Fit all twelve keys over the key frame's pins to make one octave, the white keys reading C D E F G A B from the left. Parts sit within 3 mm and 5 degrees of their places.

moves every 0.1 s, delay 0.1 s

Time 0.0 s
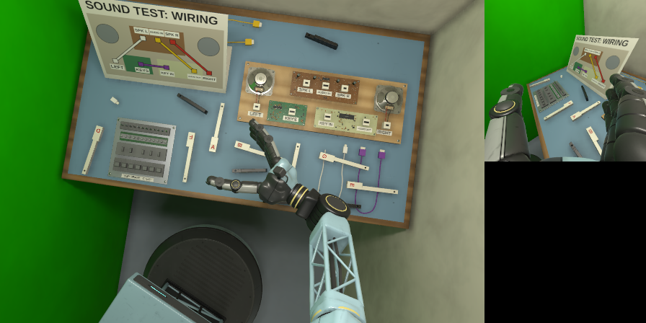C586 R496731271420525554560525576152t500408676i530590678m500590678r470590678e526621169

hold
B504500506
B514500520
B525501536
R499501503 B532501547
B533501548
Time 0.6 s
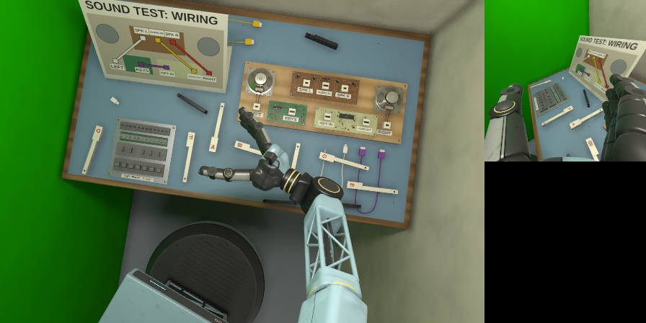C586 R488731281416525548554525581152t500408676i530590678m500590678r470590678e526621179

B528501541
B517501526
hold
R502499497
hold
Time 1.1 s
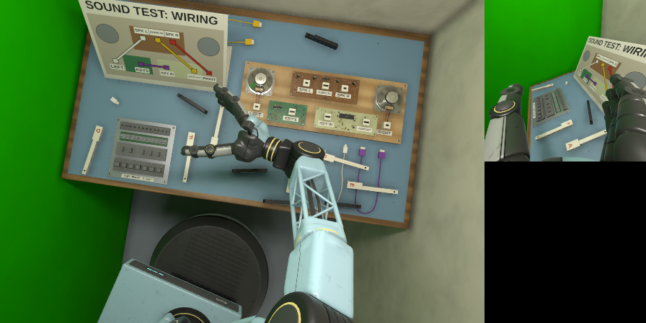C586 R477731293412525539545525586152t500408676i530590678m500590678r470590678e524621198

hold
hold
hold
hold
hold
Ri500502499r500502499
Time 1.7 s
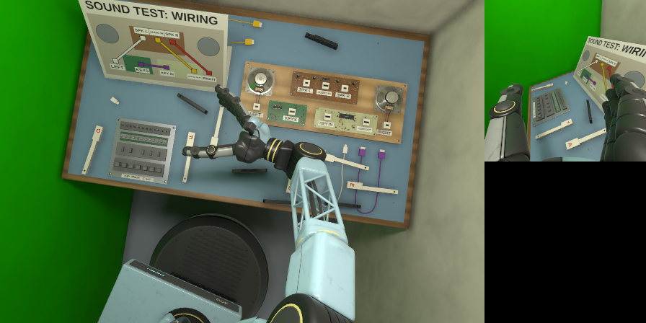C586 R477731293412525540545525586152t500408676i530590678m500590678r470590678e524621198

Ri500510495r500510495
Ri500520490r500520490
Ri500523487r500523487
Ri500523484r500523484
Ri500515488r500515488
Ri500510492r500510492
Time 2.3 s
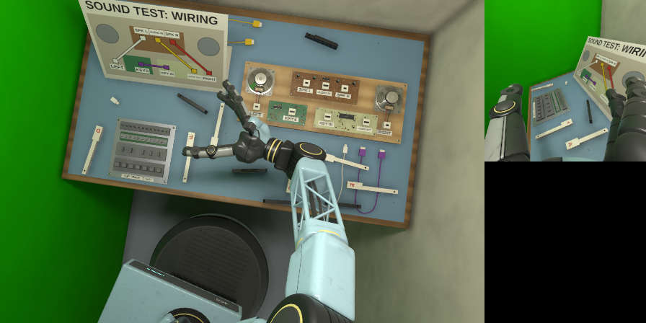C586 R477731293412525540545525586152t500407676i530615664m500590678r470615664e524621197

Ri500504497r500504497
hold
R500501500500499500500t500503500m500497500
R499502499500497498500t500507500m500494500
R498504499499495497500t500509500m500491500
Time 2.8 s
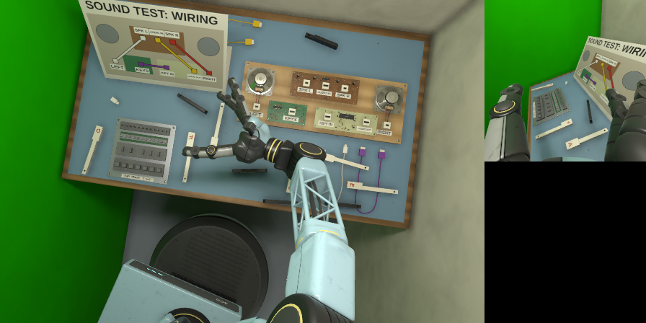C586 R477731293411525539545525586152t500408676i530625657m500589678r470625657e525621198

R497505499499494497500t500510500m500490500
R497506499500492496500t500510499m500490499
R496508499500489494500t500508499m500490499
R494511498499486493500t500507500m500490500
R493512498499484492500t500506500m500490500
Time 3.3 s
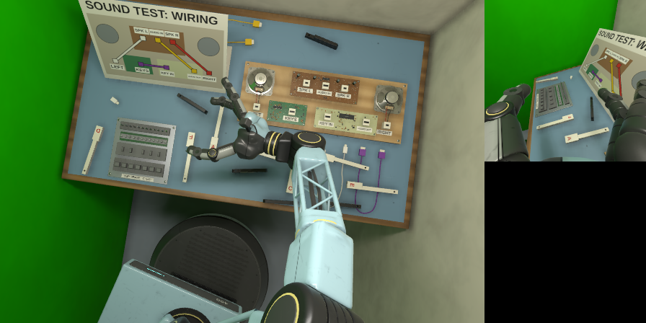C586 R476734292409532527535523591126t500423676i530625657m500573678r470625657e524622202

R494513498500483491500t500507500m500489500
R493513497501483490500t500508500m500489500
R492513497502483490500t500508499m500489500
R492513497502482491500t500508499m500489500
R493513497502482491500t500508500m500489500
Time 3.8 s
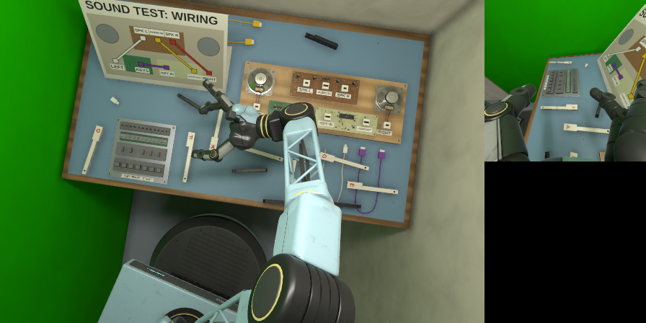C586 R472742289412547499509518598100t500433676i530625657m500556678r470625657e520626211

R493514497503483491500t500509500m500489500
R492513497504483491500t500509500m500489500
R492513497504483491500t500510500m500489500
R492513497505483492500t500509500m500488500
R492513496505483492500t500510500m500488500
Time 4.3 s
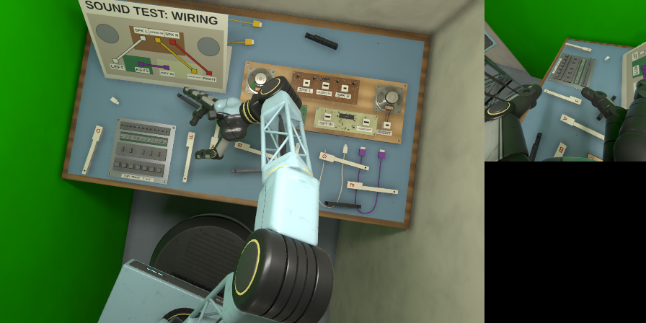C586 R468750287424561475479513597071t500445676i530625657m500540678r470625657e513628220

R492513496505483492500t500511500m500488500
R491514496506483493500t500511500m500490500
R491514496507483493500t500512500m500495500
R492513495507483493500t500512500m500497500
R492513496507482494500t500512500
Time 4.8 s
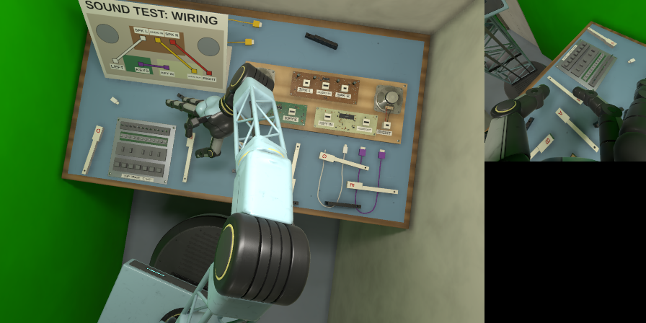C586 R465757285443573461451508587040t500460676i530625657m500524678r470625657e506629226

R491514496507482495500t500512500
R492514495508483495500t500505498i500498501m500491497r500498501
R492514494508483495500t500501500i500500499m500499500r500500499
R492514495509483495500t500502500i500501499r500501499
R492515496509483496500t500504499i500501500m500496499r500501500
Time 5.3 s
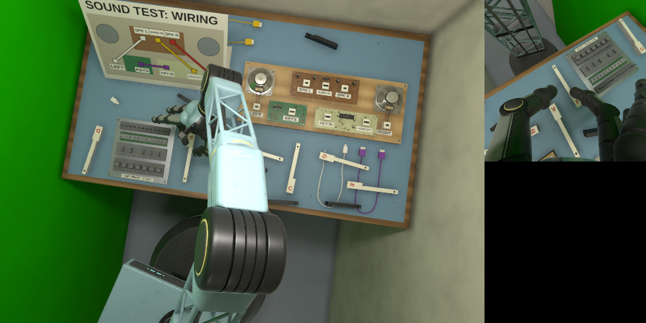C586 R461765282464583457426503567022t500473675i530623658m500518677r470623658e498628229

R492515494509483497500t500512496i500497503m500483493r500497503
R492515494509483498500t500501501i500500501m500503501r500500501
R493516495509484498500t500499502
R493516495509484498500m500511504
R493516496508486499500
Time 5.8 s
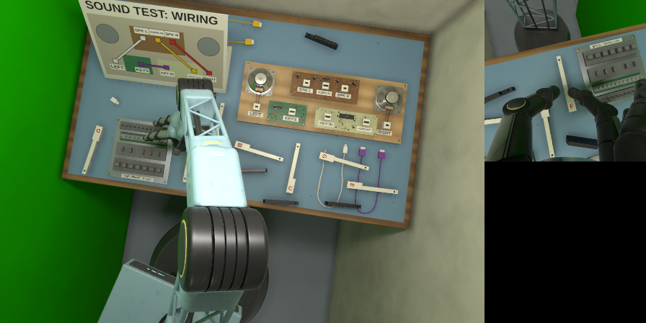C586 R457774280481591462408498540018t500477675i530624658m500518677r470624658e492627230

R495514496506489500500
R497512497505491500500
R498510497504494500500
R498509499503496500500
R499510499
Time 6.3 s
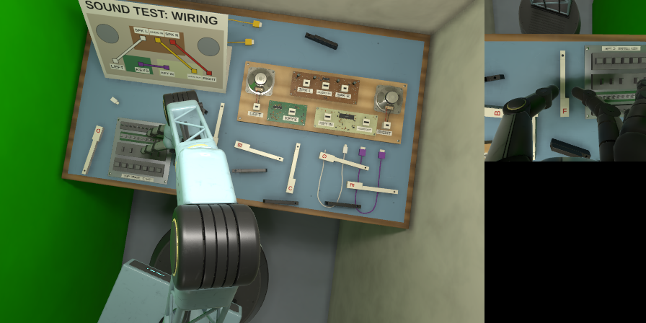C586 R454782278489595469402495521023t500476676i530624657m500522678r470624657e490627231

R500509499
hold
hold
hold
hold
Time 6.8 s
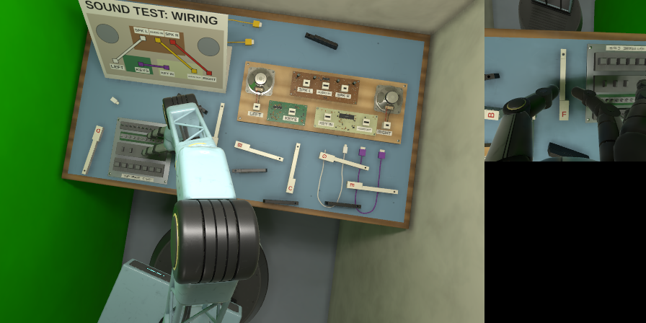C586 R454785278489595470402495519023t500476676i530624657m500522678r470624657e490628233

R501506497500499500500
R502511495
R501516496
R501517498
R500514499
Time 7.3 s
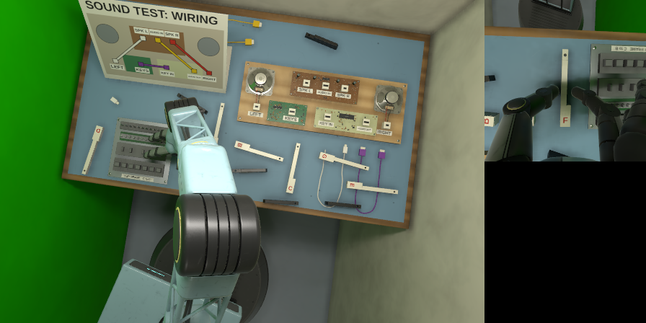C586 R455790276490595470402495518023t500476676i530624657m500522678r470624657e490630235

R500510500
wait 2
R500500500
hold
Rt500502500m500498500
Rt500506500m500495500
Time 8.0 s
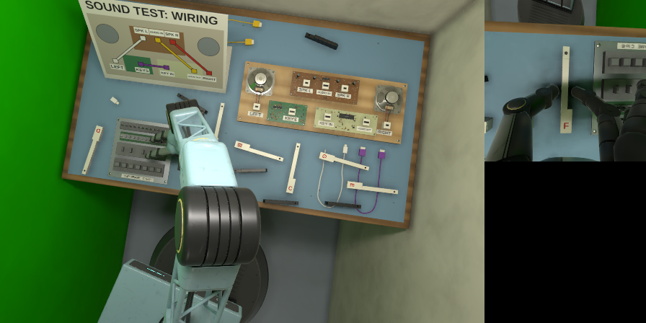C586 R455794276490595470402495518022t500476676i530624657m500522678r470624657e490633237

Rm500495500
Rt500506500m500495500
Rt500506500m500495500
Rt500506500m500495500
Rt500502499m500497499
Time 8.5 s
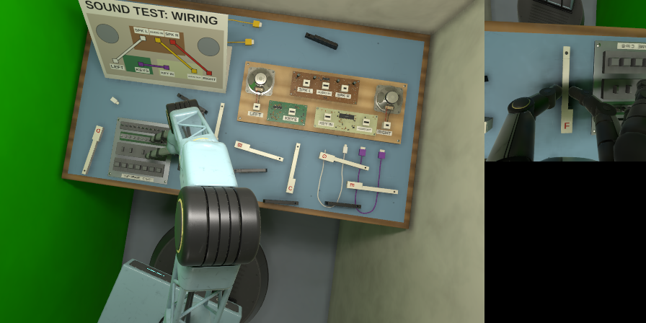C586 R455794276490595470402495518009t500483677i530624657m500516679r470624657e490633237

Ri500496503m500496498r500496503
R500499500i500494505r500494505
R500493500
R500487500i500496503r500496503
R499485500500502500500i500497503m500497499r500497503
R498485500499505500500
R497486500498509500500
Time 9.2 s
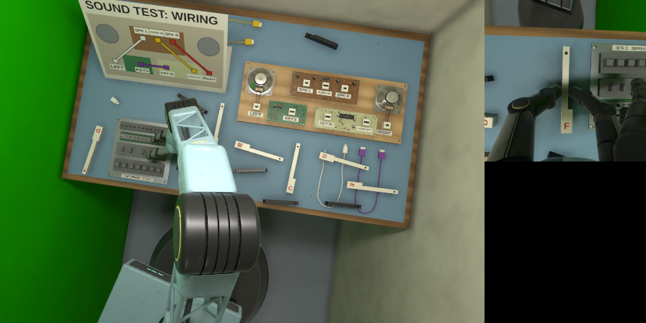C586 R455790276489595470402495519009t500483676i530618662m500515678r470618662e490630234

R495488501497512501500
R494491501497515501500
R493493502496517502500
R492494501496518502500
R493496501497519502500
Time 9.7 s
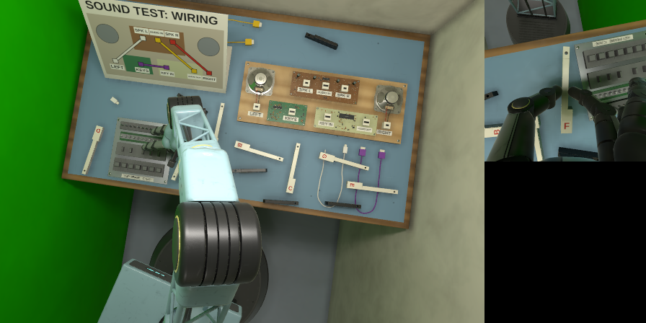C586 R451784277481593469409495542009t500483676i530617664m500515678r470617664e491628232

R492497501497519502500
R492497501497518503500
R493497501498518503500
R493497500498518503500
R492498499498518503500
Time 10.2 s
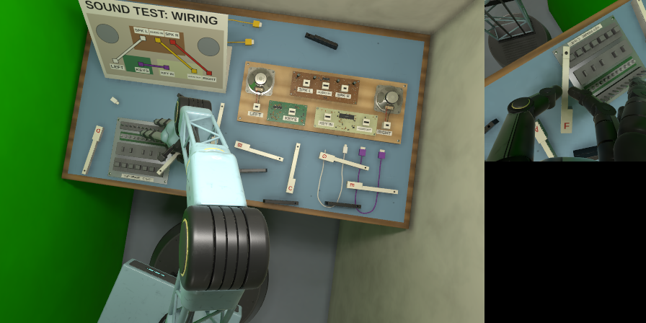C586 R447782278467591473430496571009t500483676i530617664m500515678r470617664e493627230

R492499500498519503500
R493498501499519503500
R493498500499518502500
R493499500499518502500
R492500500500519502500
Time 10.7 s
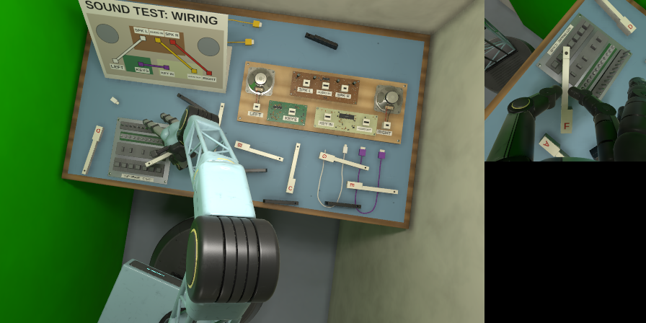C586 R442781278456588484459496591009t500483676i530617664m500515678r470617664e496625226

R492499500500519502500
R491499500500519502500
R491500500500518502500
R492500499501518501500
R492499499501519501500
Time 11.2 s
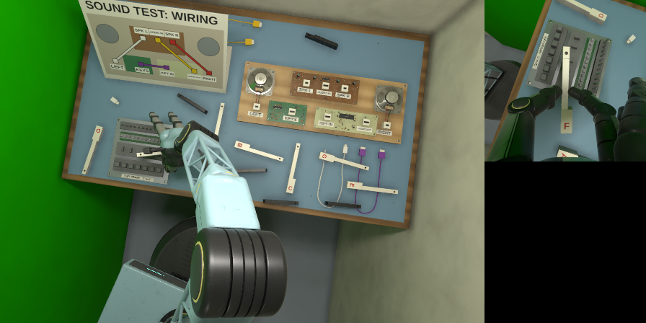C586 R437781278451587500493496600009t500483676i530617664m500515678r470617664e499623222

R492499499500517501500
R495500500500511500500
hold
hold
hold
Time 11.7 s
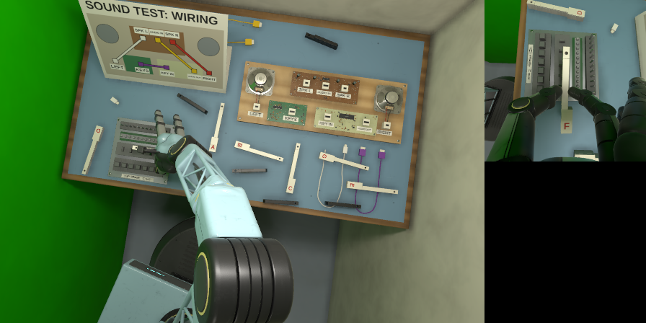C586 R434781279452587512517496598009t500483676i530617664m500515678r470617664e500621220

R497499500500507501500
R493499500500515501500
R491499500500519500500
R491500500500519499500
R490500500500518499500
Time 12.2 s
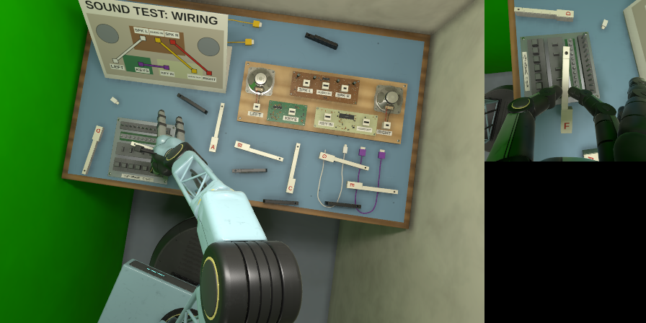C586 R432780279454587521535496594009t500483676i530617664m500515678r470617664e503622219

R490499500500518499500
R491499500500519499500e509507504
R490500500499519498500e506508507
R490500500499518498500e501507509
R490500500499518498500e495505510
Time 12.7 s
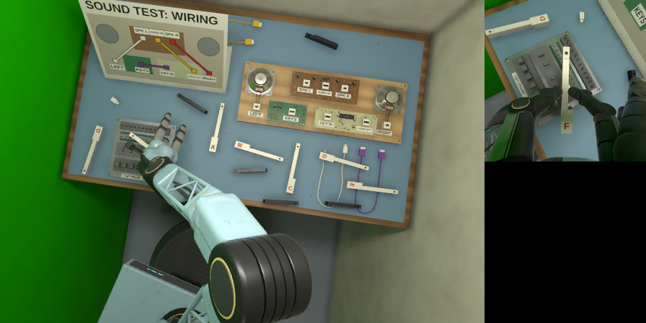C586 R427780279467588534565495576009t500483676i530617664m500515678r470617664e506624220

R490499501498518499500e489503510
R490499501498518499500
R490500501498519498500
R490500501498519498500
R489500501497518498500
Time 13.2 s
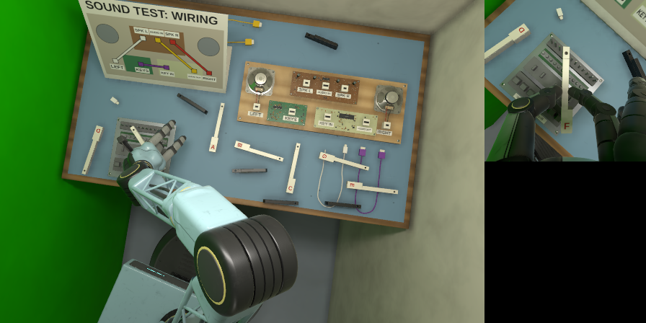C586 R422780280482590540587496549009t500483676i530617664m500515678r470617664e500626226

R490499501497518498500
R490499501497518499500
R490500502496518499500
R491500502496517499500
R491500501497517499500e487506511
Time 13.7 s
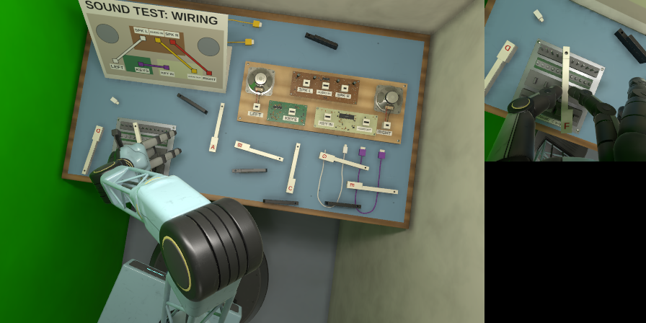C586 R417780281498593538599496516009t500483676i530617664m500515678r470617664e488626231

R492501500497515500500e490507511
R494501501497512500500e491506509
R495501501498509500500e493505506
R496501501499507500500
R497503500499505500500
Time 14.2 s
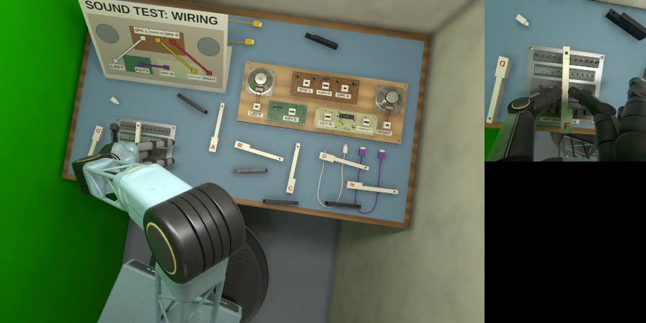C586 R414781281507594532599495491009t500483676i530617664m500515678r470617664e483629236

R498504501499504500500
R499503501
hold
hold
R500502499
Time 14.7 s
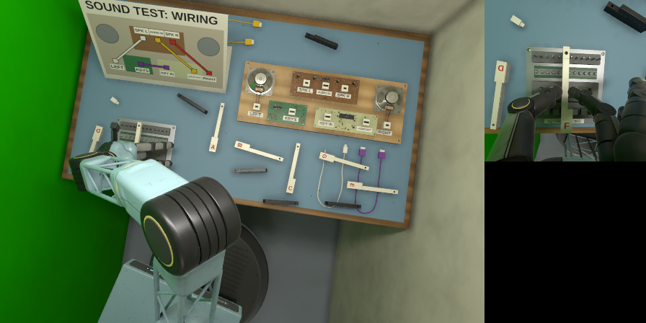C586 R413782281509595530599495485009t500483676i530617664m500515678r470617664e481631238

R501504499
R501504499500501501500
R500504499
R500504499
R500504500
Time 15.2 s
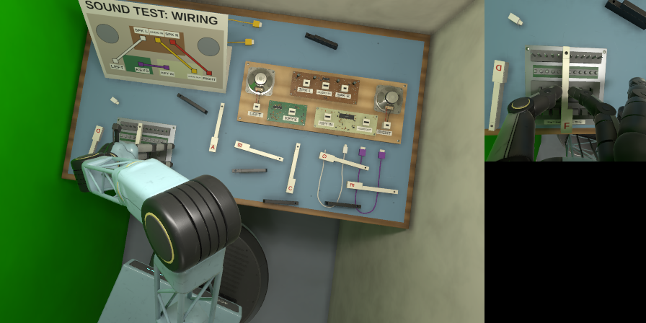C586 R413784281508595530599496484009t500483676i530617664m500515678r470617664e481632239

R500503500
R500503500
R500504500
R500506500
R500506500
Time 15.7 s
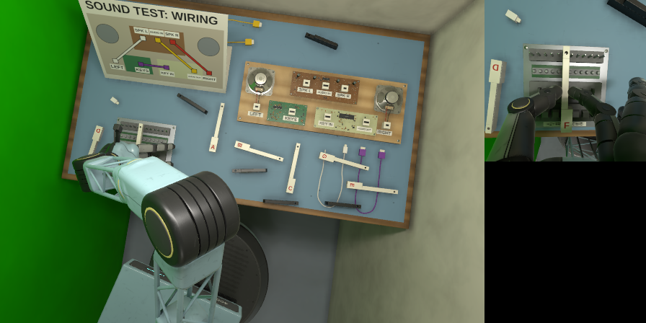C586 R413786281509595530599496484009t500483676i530617664m500515678r470617664e481633240

R500505500
R501504499
R501504500
hold
hold
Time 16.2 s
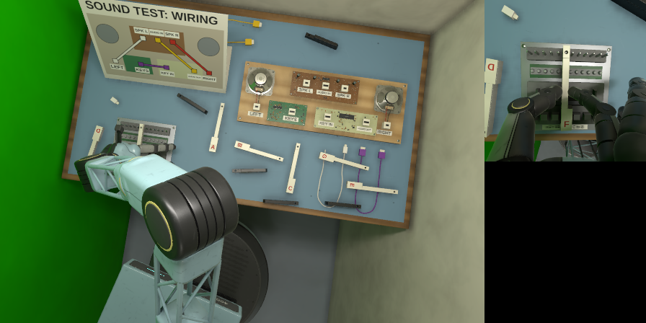C586 R413789281509595530599496484009t500483676i530617664m500515678r470617664e480635242

Rm500498499
Rt500501500m500499500
Rt500499500m500501500
hold
Rt500499500m500501500
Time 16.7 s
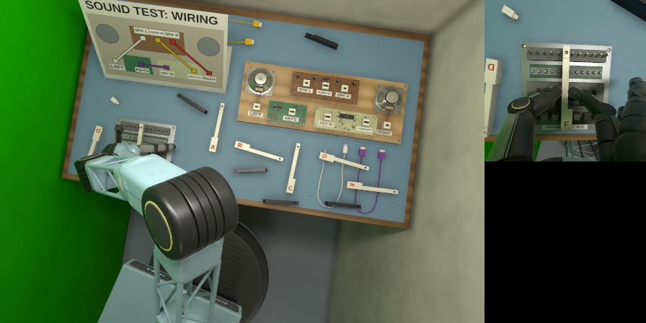C586 R413789281509595530599496484011t500482676i530617664m500515678r470617664e480635242

Rt500499500m500502500
Rt500497500m500504500
Rt500496499m500505500
Rt500497499i500501499r500501499
Rt500499500i500505496m500501500r500505496
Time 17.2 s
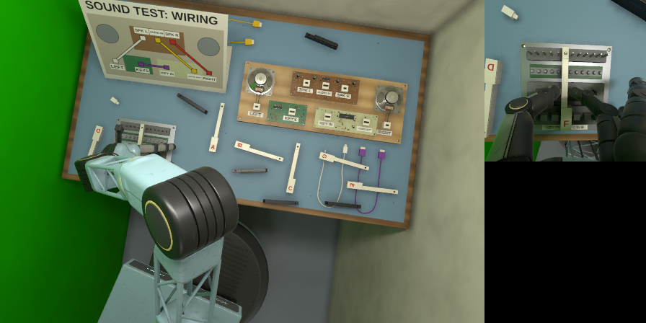C586 R413789281509595530599496484018t500478676i530617664m500519678r470617664e480636242

Ri500506495r500505495
hold
Rr500502498
hold
R500499499
R500495499
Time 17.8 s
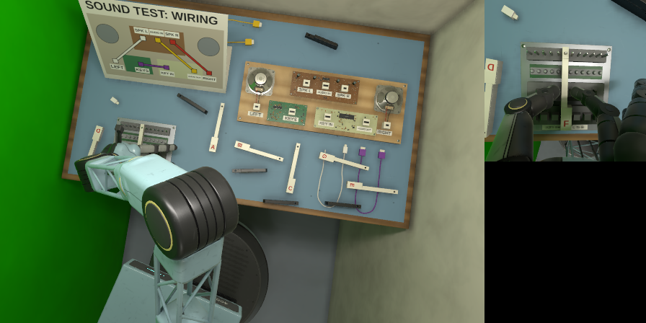C586 R413789281508595530599496484018t500478676i530622659m500520678r470622659e480636242

R501490500r500501500
R504487500i500501499r500501499
R508487499501500499500i500502498r500502499
R518489497501501497500
R529491496502502496500
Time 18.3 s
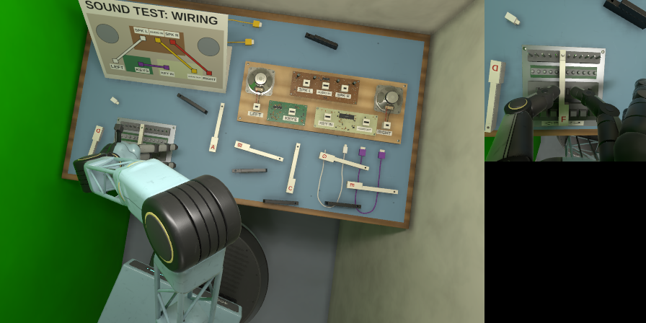C586 R415784281509595531599496484019t500478676i530623658m500520678r470623658e481631238

R541495495503503494500
R549498494504503493500
R552500494504504493500e511491486
R553500494504504493500e513493488
R554501494504504493500
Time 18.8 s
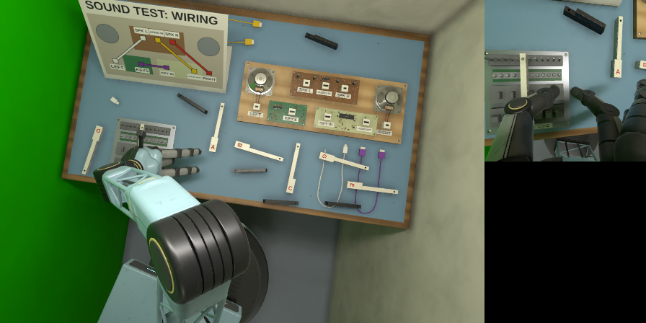C586 R437782278520591535597487478019t500478676i530624657m500520678r470624657e486624229

R553500495504503494500
R553500497504503495500
R554500500504503496500
R554500504505502497500e524499487
R554500506505502497500e528501487
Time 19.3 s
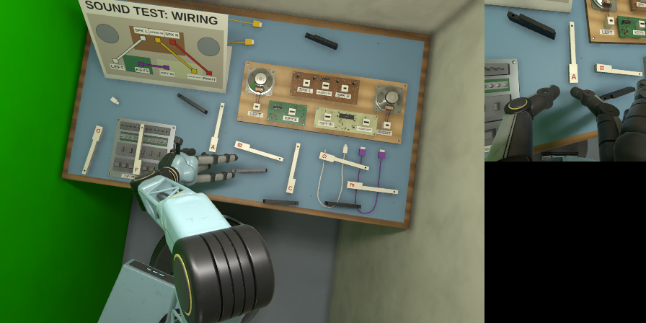C586 R466782277531586540594480472019t500478676i530624657m500520678r470624657e494621222

R554500505505501498500
R554500502505501500500
R554500498505500501500
R555500496506499501500
R554500495506499502500e526499475
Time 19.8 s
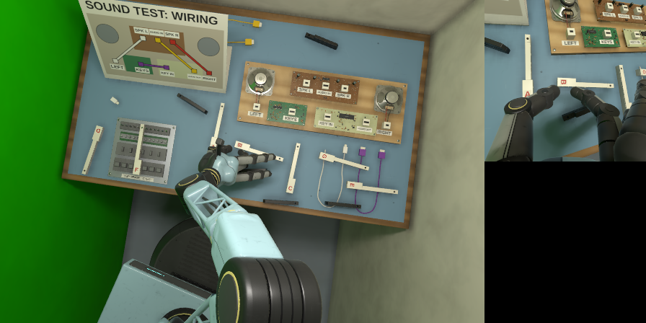C586 R496782278532582547593481469019t500478676i530624657m500520678r470624657e510621212

R554500493506499502500e515495476
R551500490506498502500e513495477
R548500487505498503500e516497476
R544499484505497504500e518498475
R539500481505497503500e519500475
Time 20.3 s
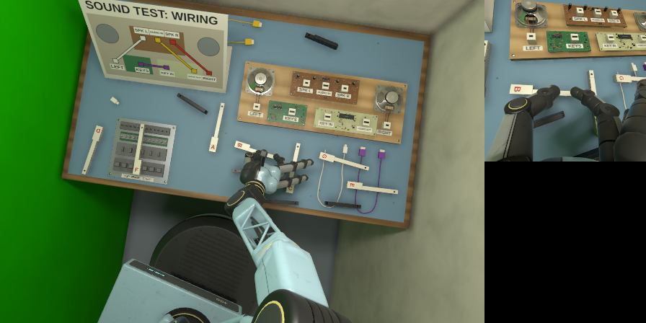C586 R524782274527578556595488470018t500478676i530624657m500520678r470624657e521619198

R533502482505497503500e522504476
R527503487504498503500e526508476
R521505492503498502500e525510481
R513507496502499501500e521511489
R507509499e516511496
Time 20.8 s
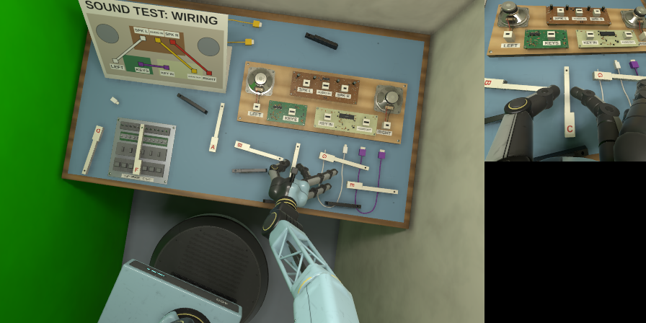C586 R541783266520575563596496474018t500478676i530624657m500520678r470624657e533621186

R504510500501500500500e512510501
R501508500e507508503
R500503500e503503502
Re500500501
hold
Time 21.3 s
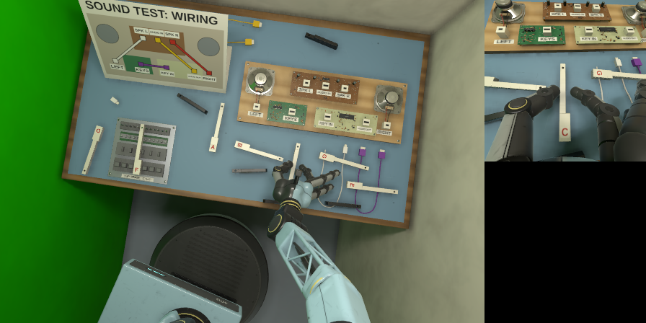C586 R543787266520574564597497474018t500478676i530624657m500520678r470624657e538626186

hold
R499503499t500498500m500502500
R497507498
R497512498
R499515499
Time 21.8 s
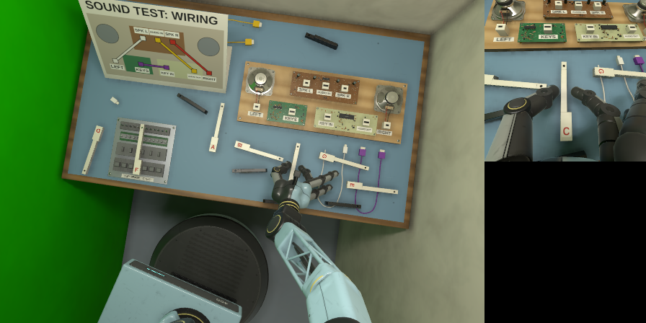C586 R542789265520574564597497474021t500477676i530624657m500521678r470624657e539627187

R500514500
R500510500
R500506499
hold
hold
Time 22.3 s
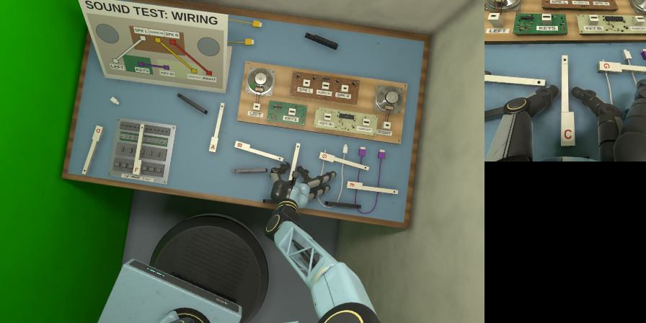C586 R542795265520574564597497474022t500476676i530624657m500522678r470624657e544633190

Rt500501499
Rt500505500m500497500
Rt500505500m500496500
Rt500505500m500496500
Rt500505500m500495500
Rt500505500m500495500
